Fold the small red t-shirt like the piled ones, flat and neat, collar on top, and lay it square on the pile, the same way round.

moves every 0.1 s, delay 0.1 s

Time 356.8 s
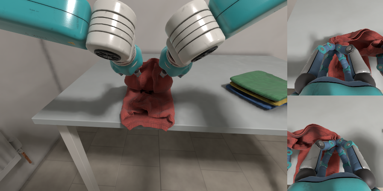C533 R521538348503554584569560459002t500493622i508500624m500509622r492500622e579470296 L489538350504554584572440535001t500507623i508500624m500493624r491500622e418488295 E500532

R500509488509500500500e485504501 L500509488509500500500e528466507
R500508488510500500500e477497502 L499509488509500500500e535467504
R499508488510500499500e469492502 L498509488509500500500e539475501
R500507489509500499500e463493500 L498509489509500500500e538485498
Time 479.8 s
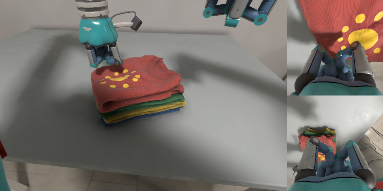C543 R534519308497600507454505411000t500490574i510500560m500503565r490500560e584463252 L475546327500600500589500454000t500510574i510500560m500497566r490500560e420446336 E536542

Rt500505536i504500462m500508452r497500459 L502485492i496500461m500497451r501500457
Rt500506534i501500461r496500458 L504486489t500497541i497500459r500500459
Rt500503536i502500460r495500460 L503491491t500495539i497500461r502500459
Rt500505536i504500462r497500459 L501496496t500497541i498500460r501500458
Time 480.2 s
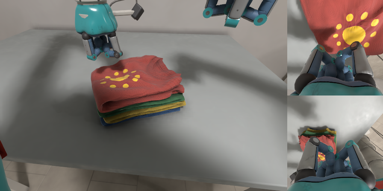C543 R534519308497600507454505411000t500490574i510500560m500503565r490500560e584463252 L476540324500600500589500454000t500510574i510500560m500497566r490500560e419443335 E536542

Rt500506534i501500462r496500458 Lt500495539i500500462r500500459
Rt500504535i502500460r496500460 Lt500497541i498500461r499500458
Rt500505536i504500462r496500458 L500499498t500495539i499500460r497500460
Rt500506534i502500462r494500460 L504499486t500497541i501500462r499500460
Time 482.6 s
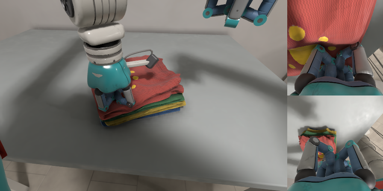C543 R534519308497600507454505411000t500490574i510500560m500502566r490500560e584463252 L483559304500600501589500454000t500510574i510500560m500497566r490500560e442459341 E536542

Rt500506534i502500463r495500459 Lt500495548i503500447r494500451
Rt500504535i502500461r494500461 Lt500496548i503500448r502500456
Rt500506534i504500463r496500460 Lt500492547i500500447
Rt500504535i502500463r496500459 Lt500490546i500500445r501500458
Rt500506535i502500461m500505450r494500461 Lt500487544i500500446r504500458
Rt500505535i504500463r497500460 L500497499t500488545i497500445r503500457
Rt500506534i502500463r496500459 L500495499t500487544i497500443r502500459
Rt500504535i502500461r494500461 L500490500t500485543i498500445m500492446r504500458
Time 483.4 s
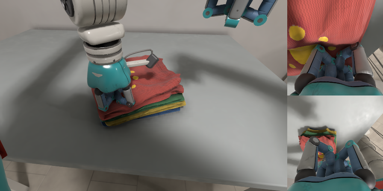C543 R534519308497600507454505411000t500490574i510500560m500502566r490500560e584463252 L483558303500600501589500454000t500509573i510500560m500497566r490500560e442458341 E536542

Rt500506534i504500463r497500460 L499486500t500485542i495500444m500496450r503500457
Rt500504535i502500463r496500459 L500483500t500490541i495500452m500497452r504500458
Rt500506535i502500461r496500461 L500481499t500496542i495500458m500498452r503500457
Rt500505535i504500463r495500459 L500481499t500497541i496500458r501500459
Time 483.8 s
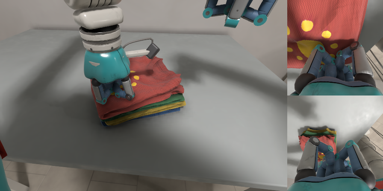C543 R534519308497600507454505411000t500490574i510500560m500502566r490500560e584463252 L483552304500600501589500454000t500509574i510500560m500497566r490500560e441455340 E536542

Rt500506533i502500463r494500461 L500482500t500496540i497500460r504500458
Rt500504534i502500461r496500461 L502483501t500495539i495500460r503500457e498485497
Rt500506534i504500463m500504450r495500459 L504485502t500497541i496500459r501500459e500486497
Rt500504535i502500463r494500461 L507486503t500495541i498500461r503500458
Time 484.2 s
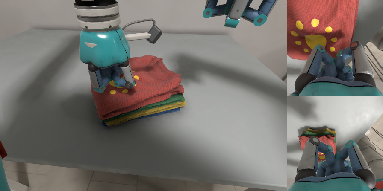C543 R534519308497600507454505411000t500490575i510500560m500502566r490500560e584463252 L484545304500600501589500454000t500510574i510500560m500497566r490500560e439448339 E536542

Rt500506535i503500461r497500460 L510486505t500494539i496500460r502500457
Rt500505535i504500463r496500459 L508490504t500496539i497500459m500497451r500500459
Rt500506533i502500463r494500461 Lt500493538i499500461r502500459
Rt500504534i502500461r497500460 Lt500495539i497500461r501500457
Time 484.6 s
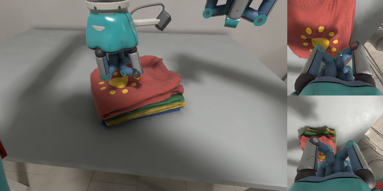C543 R534519308497600507454505411000t500490575i510500560m500502566r490500560e584463252 L487541306500600500589500454000t500510574i510500560m500497566r490500560e439444338 E536542

Rt500506534i504500463r496500459 L499499499t500497541i498500460r501500459
Rt500504535i502500463r496500461 L501499499t500495541i498500461r499500458
Rt500506535i503500461r495500459 L514499504t500494539i499500460r498500460
Rt500505535i504500463r494500461 L529500510t500496539i501500462r500500460
Rt500506533i502500463r496500461 L533502511t500493539i499500462r499500458
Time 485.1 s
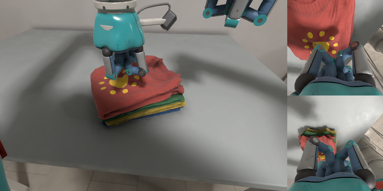C543 R534519308497600507454505411000t500490575i510500560m500502566r490500560e584463252 L491541307500600501589500454000t500510574i510500560m500497566r490500560e441444338 E536542

Rt500504534i502500461r495500459 L526503509t500495539i500500460m500497450r497500460
Rt500506534i504500463r494500461 L516506505t500497541i502500462r499500460
Rt500504535i502500463r497500460 L509510502t500495541i500500462r498500459e512506500
Rt500506535i503500461r496500459 L505514500t500494539i501500461r496500461
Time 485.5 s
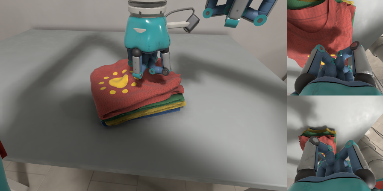C543 R534519308497600507454505411000t500490575i510500560m500502566r490500560e584463252 L501544310500600500589500454000t500510574i510500560m500497566r490500560e450447338 E536542

Rt500505535i504500463r494500461 L503516500t500496539i503500463r498500460
Rt500506533i502500463r497500460 L501516500t500497541i500500462r497500459
Rt500504534i502500461r496500459 L499515499t500496539i501500461r497500461
Rt500506533i504500463r496500461 L499514499t500493539i502500463r495500460
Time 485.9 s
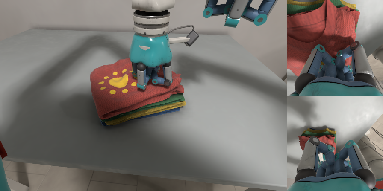C543 R534519308497600507454505411000t500490575i510500560m500502566r490500560e584463251 L503551311500600500589500454000t500510574i510500560m500497566r490500560e454451338 E536542

Rt500504535i502500463r495500460 L500514499t500495539i503500462m500496449r494500462
Rt500506535i503500461m500503450r494500461 L499511499t500497541i503500463m500497450r498500460
Rt500505535i504500463r496500461 L499507499t500496541i499500462r498500459
Rt500506533i502500463r495500459 L499504499t500502547i502500455m500494448r498500460
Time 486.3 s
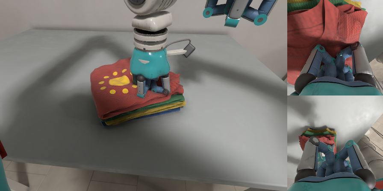C543 R534519308497600507454505411000t500490575i510500560m500502566r490500560e584463251 L503556310500600500589500454000t500510574i510500560m500497566r490500560e455456339 E536542

Rt500504534i502500461r494500461 Lt500502550i507500453m500490445r501500459
Rt500506533i504500463r497500461 Lt500503550i505500450m500486442r496500452
Rt500504535i502500463r496500459 Lt500499550i505500448r491500450
Rt500506535i503500461r494500461 Lt500496547i505500449r494500448
Rt500505535i504500463r497500461 L499500500t500496548i502500448r494500446
Rt500506533i502500463r496500459 Lt500493546i502500446m500487443r495500447
Rt500504534i502500461r496500461 Lt500493547i502500447r496500447
Rt500506533i504500463r495500460 L499497499t500490545i498500446r499500456
Rt500504535i502500463r494500461 L499492499t500490546i499500444r503500457
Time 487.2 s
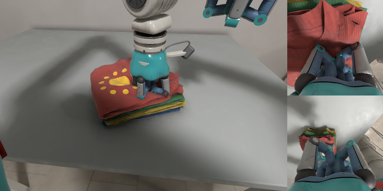C543 R534519308497600507454505411000t500490575i510500560m500502566r490500560e584463252 L503557311500600501589500454000t500510574i510500560m500497566r490500560e455457339 E536542

Rt500506535i503500461r496500461 L500486500t500487543i497500445
Rt500505535i504500463r495500459 L500481500t500485542i496500448m500494448r501500459
Rt500506533i502500463r494500461 L500479499t500490541i497500458m500497451r504500458e496483498
Rt500504534i502500461r497500461 L500479500t500496542i495500459m500497452r503500457
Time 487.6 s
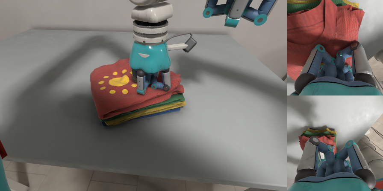C543 R534519308497600507454505411000t500490575i510500560m500502566r490500560e584463252 L503552311500600500589500454000t500509574i510500560m500497566r490500560e454453338 E536542

Rt500506533i504500463r496500459 L499481504t500497541i495500458m500498452r502500459
Rt500504535i502500463r494500461 L497483509t500496539i497500461r504500458
Rt500506535i503500461r497500461 L495486515t500495539i495500460r503500457
Rt500505535i504500463r496500459 L495489521t500493538i496500459r502500459
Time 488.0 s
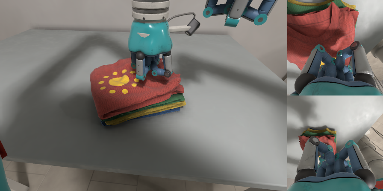C543 R534519308497600507454505411000t500490575i510500560m500502566r490500560e584463252 L502545312500600500589500454000t500510574i510500560m500497566r490500560e450447338 E536542

Rt500506533i502500463r496500461 L493494529t500495539i498500461r501500457
Rt500504534i502500461r495500460 L491498535t500497541i496500461m500497451r499500459
Rt500506533i504500463r494500461 L491502536t500495540i497500459r501500459
Rt500504535i502500463r496500461 L492504533t500494538i497500461r500500458
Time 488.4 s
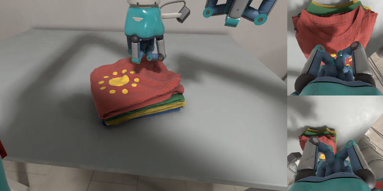C543 R534519308497600507454505411000t500490575i510500560m500502566r490500560e584463252 L500542322500600500589500454000t500510574i510500560m500497566r490500560e442446338 E536542

Rt500506535i503500461r495500459 L495507522t500496539i499500460r498500460
Rt500505535i504500463r494500461 L497510511t500493538i500500462r501500459
Rt500506533i502500463r497500461 L499513504t500495539i498500461r499500458e507505501
Rt500504534i502500461r496500459 L500514502t500497541i499500460r498500460e509505501
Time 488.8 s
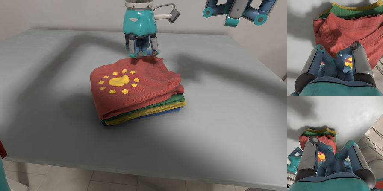C543 R534519308497600507454505411000t500490575i510500560m500502566r490500560e584463251 L497545335500600500589500454000t500510574i510500560m500497566r490500560e439449339 E536542

Rt500506533i504500463r494500461 L500514500t500495541i501500462m500497450r500500460e506509502
Rt500504535i502500463r497500461 L499514499t500494538i499500462r499500458
Rt500506534i503500461r496500459 L499514499t500496539i500500460r498500460
Rt500505535i504500463r496500461 L500513499t500493538i501500462r499500458
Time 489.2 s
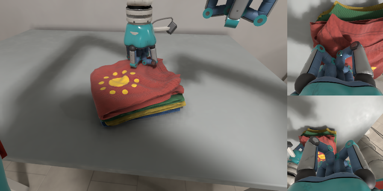C543 R534519308497600507454505411000t500490575i510500560m500502566r490500560e584463251 L497552335500600500589500454000t500510574i510500560m500497566r490500560e441453340 E536542

Rt500506533i502500463r495500460 L500510499t500495539i497500461m500497451r498500460
Rt500504534i502500461r494500461 L499507499t500500545i498500458r501500459
Rt500506533i504500463r496500461 L499505499t500502549i501500454m500495449r498500454
Rt500504535i502500463r495500459 Lt500499548i506500449m500491446r493500452
